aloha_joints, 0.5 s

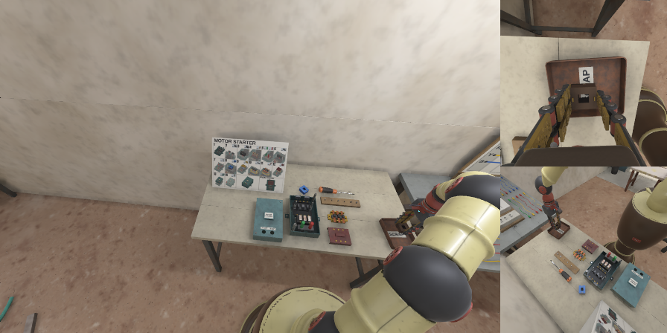R joints 56 41 28 66 0 45 40, 422 -577 76, 0 0 -100, -100 10 0, 41. Torso joints 262. Base. Camera 55 178 973, 66 -4 -75, -6 -100 0
[0.975, 0.719, 0.494, 1.144, 0.002, 0.783, 0.692, 0.31, 0.262, 0.000, 0.000, 0.000]

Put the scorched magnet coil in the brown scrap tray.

[0.974, 0.759, 0.501, 1.125, 0.002, 0.756, 0.693, 0.22, 0.262, 0.000, 0.000, 0.000]
